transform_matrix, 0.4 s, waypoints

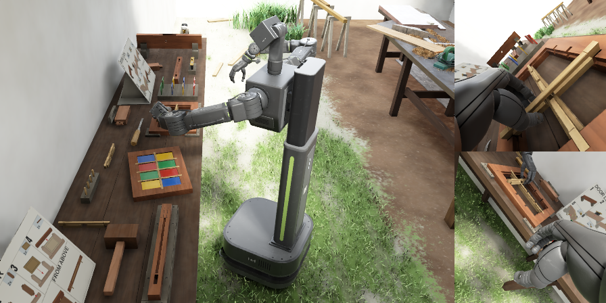R 397 -359 151, 0 0 -100, 70 72 0, 40, tips 13 13 105, 18 65 105, 4 66 105, -11 66 102, -23 68 92. L 604 53 32, 16 -28 -95, -36 87 -32, 14, tips 13 -24 105, 17 -52 105, 3 -51 105, -11 -49 102, -23 -49 92. Base. Camera -516 1563 1076, 38 -74 -55, -89 -46 2
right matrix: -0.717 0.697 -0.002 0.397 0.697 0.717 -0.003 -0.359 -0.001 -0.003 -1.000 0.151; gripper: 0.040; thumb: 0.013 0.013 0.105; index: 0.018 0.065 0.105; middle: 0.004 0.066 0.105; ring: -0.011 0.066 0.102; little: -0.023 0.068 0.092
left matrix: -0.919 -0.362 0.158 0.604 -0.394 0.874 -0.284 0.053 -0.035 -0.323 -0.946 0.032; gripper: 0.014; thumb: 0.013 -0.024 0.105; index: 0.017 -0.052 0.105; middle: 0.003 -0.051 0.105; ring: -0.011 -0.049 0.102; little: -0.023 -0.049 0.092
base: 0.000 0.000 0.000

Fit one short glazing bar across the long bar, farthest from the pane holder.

left matrix: -0.920 -0.379 0.095 0.603 -0.390 0.903 -0.178 0.055 -0.018 -0.201 -0.979 0.029; gripper: 0.000; thumb: 0.013 -0.034 0.103; index: 0.018 -0.047 0.104; middle: 0.003 -0.050 0.105; ring: -0.010 -0.047 0.102
